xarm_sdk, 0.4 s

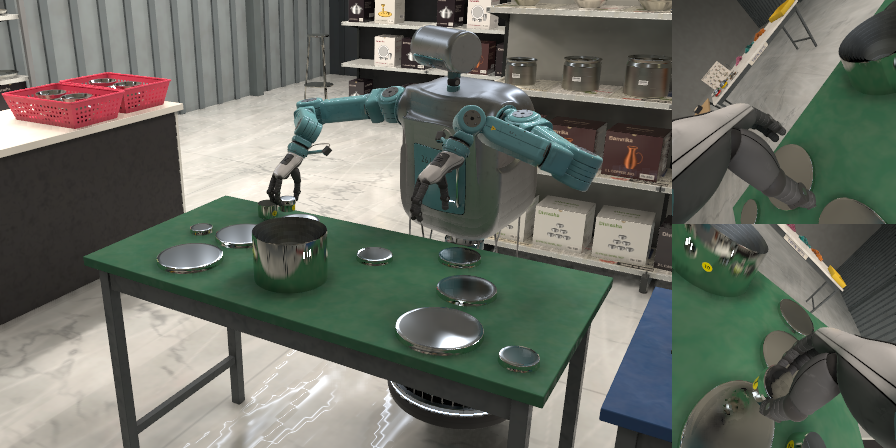R 500 -291 98, 0 1 -100, 100 -1 0, 47, tips 15 13 124, 21 75 125, 3 74 125. L 534 300 230, 0 0 -100, -100 0 0, 87, tips 15 4 125, 21 -98 126, 4 -98 125. Base. Camera 1753 1317 803, -63 -69 -36, -74 67 -1
right.set_servo_cartesian([500.2, -291.1, 97.5, -179.9, -0.4, 89.6])
right.set_gripper_position(416)
right.move_thumb(15.4, 12.7, 124.4)
right.move_index(20.9, 75.3, 125.2)
right.move_middle(3.5, 74.2, 125.4)
left.set_servo_cartesian([533.6, 299.7, 229.7, -179.9, 0.2, -90.2])
left.set_gripper_position(769)
left.move_thumb(15.1, 4.0, 124.6)
left.move_index(21.2, -98.0, 125.7)
left.move_middle(4.1, -97.7, 125.4)
base.move(0.0, 0.0, 0.0)

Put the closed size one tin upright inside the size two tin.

right.set_servo_cartesian([491.7, -336.2, 107.6, -179.5, -0.1, 72.9])
right.set_gripper_position(288)
right.move_thumb(16.1, 24.4, 123.2)
right.move_index(21.3, 67.6, 124.1)
right.move_middle(3.7, 69.8, 124.5)
left.set_servo_cartesian([533.9, 299.8, 229.7, -179.9, 0.3, -90.2])
left.set_gripper_position(771)
left.move_index(21.2, -97.9, 125.9)
left.move_middle(4.1, -97.5, 125.4)
base.move(-0.2, 0.0, 0.0)
